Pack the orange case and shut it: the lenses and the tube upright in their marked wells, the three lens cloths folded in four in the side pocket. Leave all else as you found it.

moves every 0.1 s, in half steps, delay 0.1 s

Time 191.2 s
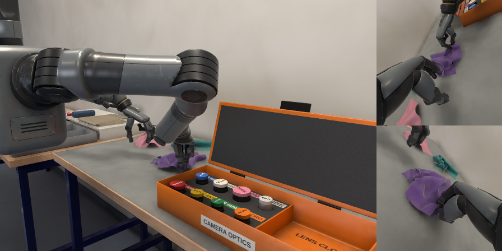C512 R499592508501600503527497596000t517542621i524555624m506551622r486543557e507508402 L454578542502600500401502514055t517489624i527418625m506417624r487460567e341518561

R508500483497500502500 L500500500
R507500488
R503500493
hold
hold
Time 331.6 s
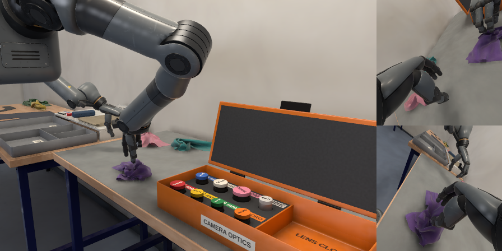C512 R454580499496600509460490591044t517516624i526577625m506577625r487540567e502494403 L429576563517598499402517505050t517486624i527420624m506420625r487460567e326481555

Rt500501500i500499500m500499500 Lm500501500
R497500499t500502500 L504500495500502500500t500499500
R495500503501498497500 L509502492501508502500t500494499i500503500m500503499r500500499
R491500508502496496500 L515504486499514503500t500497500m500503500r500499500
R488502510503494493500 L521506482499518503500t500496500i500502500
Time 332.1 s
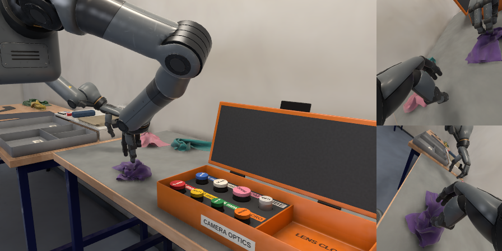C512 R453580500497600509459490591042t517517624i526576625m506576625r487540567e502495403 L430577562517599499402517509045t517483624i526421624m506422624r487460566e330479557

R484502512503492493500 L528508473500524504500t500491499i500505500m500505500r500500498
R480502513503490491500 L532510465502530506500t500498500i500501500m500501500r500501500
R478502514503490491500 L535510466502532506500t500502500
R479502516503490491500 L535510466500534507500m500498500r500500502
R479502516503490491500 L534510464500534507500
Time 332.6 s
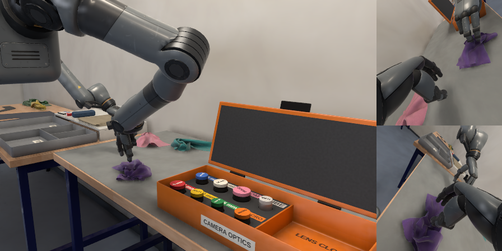C512 R449581503503599512451491587042t517518624i526576625m506576625r487540567e501498409 L438579554512599496407513533040t517480624i526424624m506425624r487460566e351471563

R479502516505490490500 L534510464502534506500
R476504515503490491500 L534510464502532506500
R478506517503490491500 L536510463500532507500
R479510518505490492500 L535512461500532507500
R480512520504490495500 L532514458502530506500
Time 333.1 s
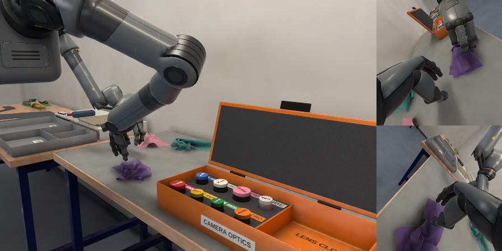C512 R443582508511598516442493581042t517518624i526576625m506576625r487540567e499502415 L447582545504600494421507560042t517482624i526424624m506424624r487460567e375467562

R483514518502492496500 L526518455502522503500
R485514517502494496500 L519524452502518503500
R485512514501496497500 L514522455501514502500
R489510512502496499500 L511518462501510502500
R492508510502496499500 L508514471503508501500
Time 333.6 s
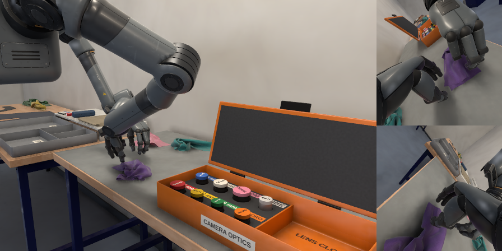C512 R439586513513597519437494578042t517518624i526576625m506576625r487540567e497505421 L453587533500600495433504574042t517482624i526424624m506424624r487460567e387470559

R494506506 L507512477
R498502504 L503506486500502500500
R498502501 L501504494
hold
hold
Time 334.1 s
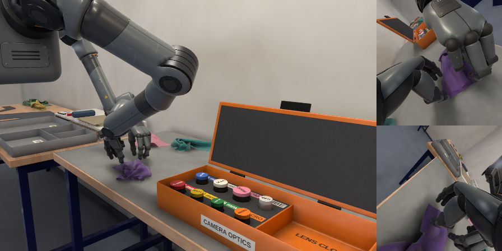C512 R438587514513597519436493577042t517518624i526576625m506576625r487540567e496506422 L454589529499600496435503576042t517482624i526424624m506424624r487460567e389472558

hold
R500502500 L499502498
R500506500 L496506498
R498510501 L494510499
R498514501 L494514499
R498514501 L495514496
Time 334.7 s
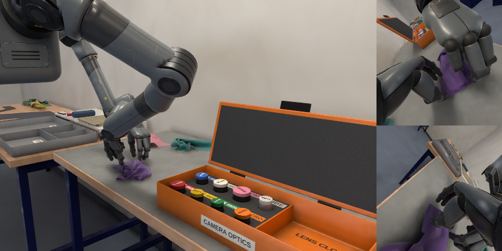C512 R438589514513597519436493577042t517518624i526576625m506576625r487540567e495507422 L453591529499600496436503576042t517482624i526424624m506424624r487460567e389473558

R500514500 L495514496
R500512500 L496512498
R500510500 L496510498
hold
hold
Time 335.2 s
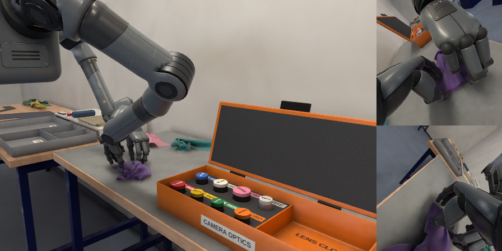C512 R438592514513597519436493577042t517518624i526576625m506576625r487540567e494509422 L452594528499600496435503576042t517482624i526424624m506424624r487460567e388476558

hold
R500502500 L500500500
R500504500 L500502500
R499506498 L500504500
R497508499 L500506500
R498508501
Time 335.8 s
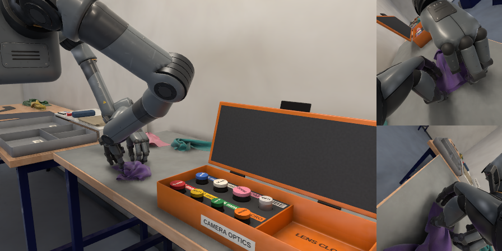C512 R438593514513597519436493577042t517518624i526576625m506576625r487540567e494510422 L452595528499600496435503576042t517482624i526424624m506424624r487460567e388476558

L500502500
R502502499
R502502499
hold
Rt500499500
Rt500502500i500496500m500497500 Lt500497500i500502500m500502500
R502502499499500498500t500504500i499493500m500495500 L501502497499500498500t500494500i500504500m500505500
Rt500505500m500495500 L502502496i500504500
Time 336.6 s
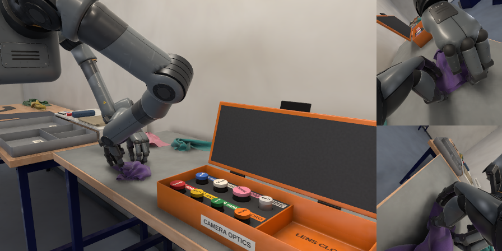C512 R438594514513597519436494577039t517519624i526574625m506575625r487540567e494510422 L452595528499600496435503576041t517482624i526425624m506425624r487460567e388477558

R502502499497500499500i499493500m500495500 L506502494496502498500i500504500m500505500
R503502498497500499500t500505500i499493500m500495500 L506504494t500494500i500504500m500505500
R505502497499500498500t500505500i499493500m500495500 L506504494i500504500m500505500
R506502494499500498500t500505500i499492499m500495500 L505504492t500493499i500504500m500505500
R506502494t500505500i499491499m500495500 L506504491t500492499i500504500m500505500
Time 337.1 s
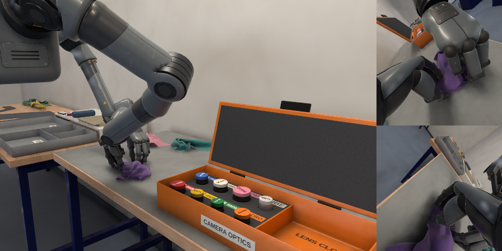C512 R438594514515597518436496577026t517524624i525566626m506568625r487540567e494509422 L453595527500600495436504577033t517481624i526430624m506432624r487460567e389477558

R507502493t500505500i499492499m500495500 L506504491t500492499i500504500m500505500
R507502496t500505500i499494500m500495500 L506504494i500504500m500505500
R506502494t500505500i499494500m500495500 L504504495t500494500i500504500m500505500
R506502494t500505500i499493500m500494500 L504504495t500494500i500504500m500505500
R508502495t500505500i499491499m500494500 L504504495t500493500i500504500m500505500
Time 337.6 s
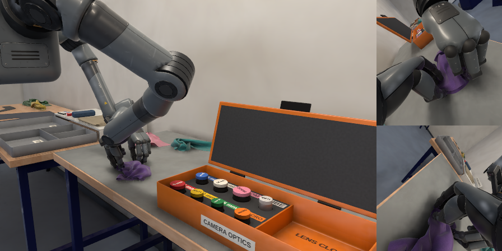C512 R439594512515597517436496577011t517532624i524558626m506560625r487540567e495509421 L454595526500600494436504577023t517477624i525436624m506440625r487460567e389477557

R508502495t500506500i499491498m500494500 L506504494t500491499i500505500m500505500
R508502495t500506500m500494500 L507504493t500489499i500505500m500505500
R506500494t500506500m500494500 L506504494t500490499i500505500m500505500
R504500495t501503499i500497499m500493499 L504504495t500491499i500505500m500505500
R504502495t501509498i500494498m500496498 L504504495t500492499i500505500m500505500
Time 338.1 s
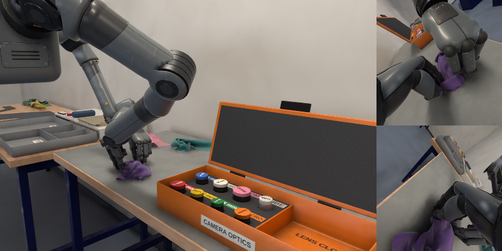C512 R441594511515597517436496577000t516536625i524551625m506552626r487540567e495508419 L455595525500600494436504577009t516471624i524444625m506448625r487460567e390478557

R505502497t502514496i499492497m500494496r500500497 L504504495t501492499i499506500m500504500
R505500497t502517495i499491497m500494496 Lt501491499i499506499
Rr500500497 Lt501491499i499507498
Rr500500497 Lt501493499i500505499m500502499
Rr500500497 Lt501490497i500505498m500504498r500500498
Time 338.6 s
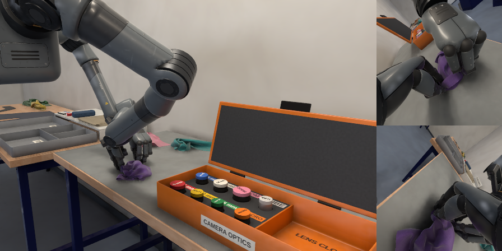C512 R441594510515597517436496577000t516536625i524551625m506551625r487540564e496508419 L455595524500600494436504577000t516467625i524449625m506451625r487460567e391478557

Rr500500497 Lt501486496i499507498m500506497r500500497
Rt503520493i499489496m500492496r500500497 Lt502481494i499509497m500508496
Rt503522492i499488495m500491495 Lt502478492i499509496m500509495r500500497
Rr500501497 Lr500500497
L500502500r500500497
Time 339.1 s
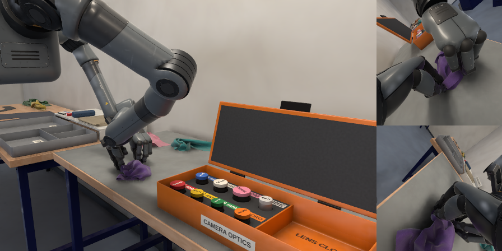C512 R441594510515597517436496577000t516537625i524551625m506551625r487541559e496508419 L455595524500600494436505577000t516467625i524451624m506453625r487460563e390478557

Lr500500497
Rr500501499 Lr500500497
hold
Rr500501499 Lr500499497
hold
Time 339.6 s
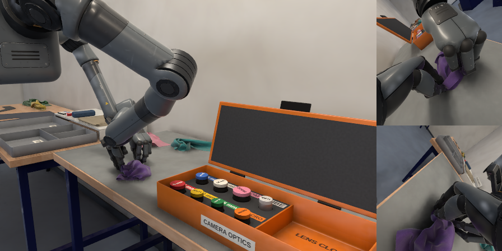C512 R441594510515597517436496577000t516537624i524552625m506551625r487542557e496508419 L455595524500600494436505577000t516467624i524452624m506453625r487460559e390478557

R500498500 L501500502
R500494500 L501498502r500499499
R500490500 L501492502
R500488500 L501486502r500499499
R500482500498500501500 L504480502
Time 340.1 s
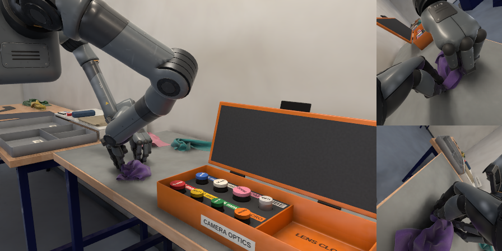C512 R442593510515597517436496577000t516537624i524552625m506551625r486543556e496507419 L456594524500600494436505577000t516467624i524452624m506453624r487458557e390477557

R502478499e514472515 L506476501499500503500r500499500
R503476498496500500500e517466515 L506476501500500504500
R506476498494500502500e515466512 L508476502499500506500
R506474498493500504500e515466512 L510474501499500506500
R506474498493500504500e515464512 L510474501500500507500
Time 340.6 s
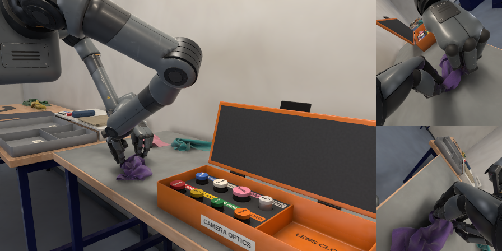C512 R442586510514598514436498577000t516537624i524552625m506551625r486543556e500498422 L457588525497600494436503577000t516467624i524452624m506453624r486457556e393470556

R505476497495500503500 L510476501500500507500
R506478498495500503500 L508478502
R503484498 L506484501499500503500
R500488500497500502500 L504490502499500503500
R500494500 L503492501499500503500
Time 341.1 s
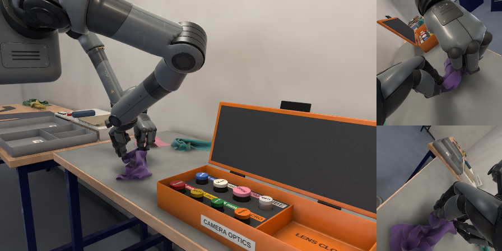C512 R444581509511599510436499577000t516537624i524551625m506551625r486543556e502492424 L459582525493600493436501577000t516467624i524452624m506453624r486457556e397464554

hold
hold
hold
hold
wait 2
R501488502 L504490502
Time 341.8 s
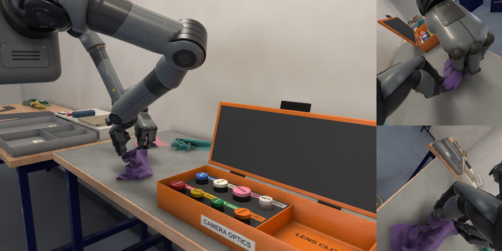C512 R444580509510599509436500577000t516537624i524551625m506551625r486543556e503491424 L459581525492599493436500577000t516466624i524452624m506453624r486457556e397464554

R504476502 L506476506
R508462505 L509462506
R510452508 L510452508e488468503
R512438511 L513438513e483468506
R515430512 L514428515e480462506
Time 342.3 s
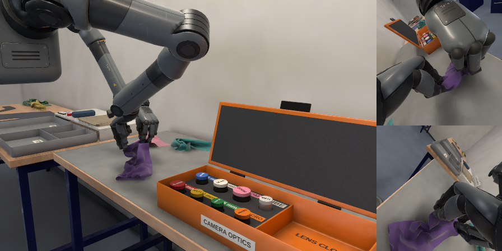C512 R446571511510599510436499577000t516537624i524551625m506551625r486543556e505481425 L461573526492599493436500576000t516466624i524452624m506453624r486457556e395457555

R514424515 L517422515e479460504
R516424514 L516422514e481466503
R516422514 L517422515e478466502
R515426512 L517424515e478470502
R512434511 L516432514e481478503
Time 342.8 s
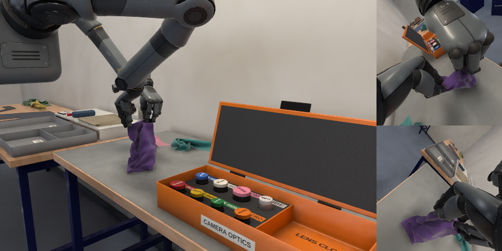C512 R450551515510599510436499577000t516537624i524551625m506551625r486543556e506461426 L466552530492599493436500576000t516466624i524452624m506453624r486457556e390447555

R511446510 L512444511e485486503
R508460509 L508458509e487488501
R506470506 L507470507e491494501
R504484502 L505484504
hold
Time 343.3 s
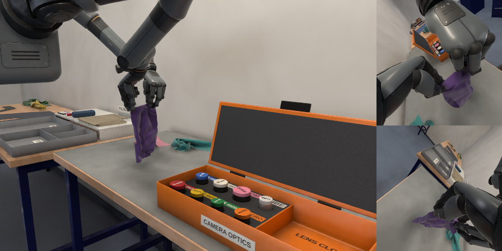C512 R452540517510599510436499577000t516537624i524551625m506551625r486543556e505451427 L468541532492599493435500576000t516466624i524452624m506453624r486457556e387445556

R499500498
hold
hold
hold
hold
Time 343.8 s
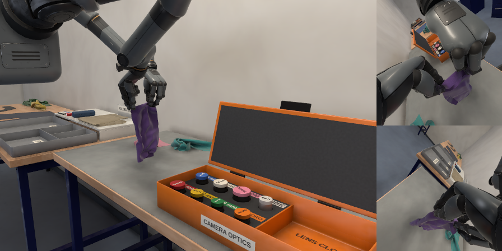C512 R452539517510599509436499577000t516537624i524551625m506551625r486543556e504450426 L469540532492599493436500576000t516466624i524452624m506453624r486457556e387445556

hold
hold
hold
hold
hold
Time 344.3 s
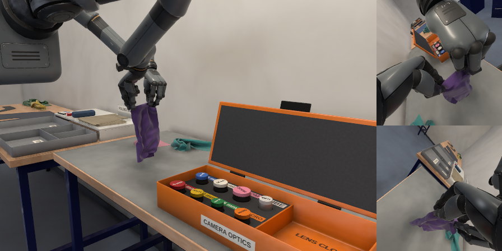C512 R452539517510599509436499577000t516537624i524551625m506551625r486543556e504450426 L469540532492599493436500576000t516466624i524452624m506453624r486457556e387445556

hold
hold
hold
hold
hold
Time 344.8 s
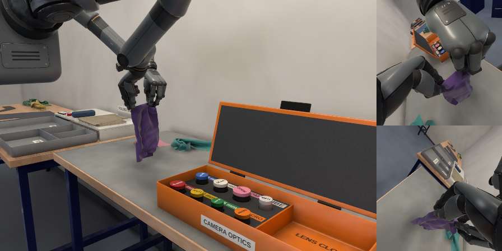C512 R452539517510599509436499577000t516537624i524551625m506551625r486543556e504450426 L469540532492599493436500576000t516466624i524452624m506453624r486457556e387445556

hold
hold
hold
R493502504 L493502507
R484504512 L485504514
R475508521 L477506520e477510512
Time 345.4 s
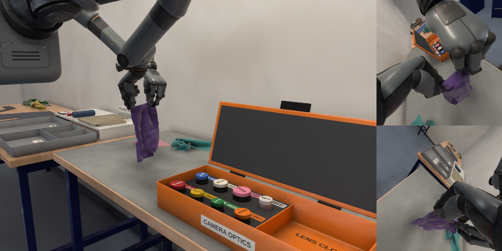C512 R452539517510599510436499577000t516537624i524551625m506551625r486543556e504450427 L468540533492599493436500576000t516466624i524452624m506453624r486457556e386445556

R468510525 L470510527e468516516
R461514532499500498500 L461514535e465516515
R454516536 L455514538e461510513
R449514540 L452514540e455516515
R450516541 L450516541e454516513
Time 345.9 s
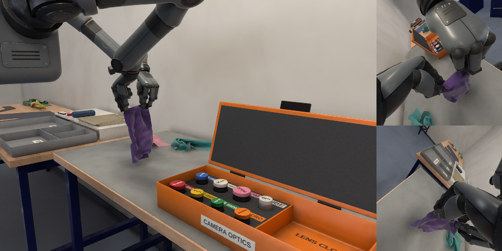C512 R442543525511599509436501577000t516537624i524551625m506551625r486543556e501458440 L458544541492599493436501576000t516466624i524452624m506453624r486457556e375449560

R452518540 L452518543e459514510
R456522535 L457520537
R474532515 L478534517
R496546493 L500546496
R516552478 L518550479
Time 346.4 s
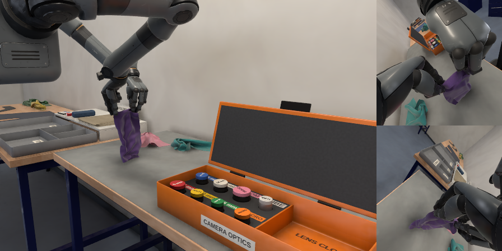C512 R432549533511599509436501577000t516537624i524551625m506551625r486543556e498467449 L448551549492599492435501576000t516466624i524452624m506453624r486457556e370454562

R527550468 L530548469
R532548465 L532546465
R531546463 L531544466
R532544461 L532540465
R532540461 L533536462
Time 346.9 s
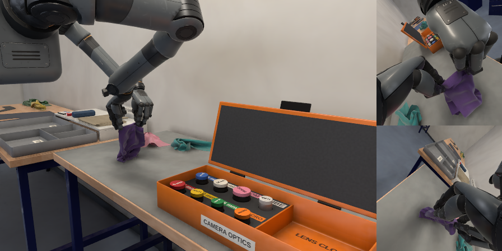C512 R439562525511599509436500577000t516537624i524551625m506551625r486543556e502476439 L456564540492599493436500577000t516466624i524452624m506453624r486457556e380463561

R535536458 L536536460
R537534457 L538532459
R537534457 L536532460
R535534458 L536532460
R535532458 L535530458
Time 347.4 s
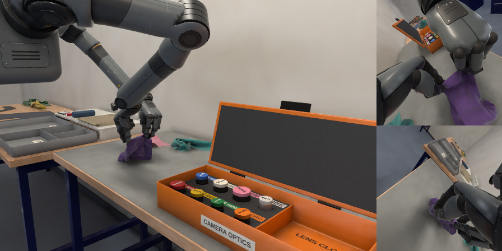C512 R448571515511599509436500577000t516537624i524551625m506551625r486543556e504480430 L464572531492599493436500577000t516466624i524452624m506453624r486457556e388469558

R537530457 L537528457
R537526455 L541524457
R539522454 L540520455
R535518458 L535516461
R529512467 L529512467
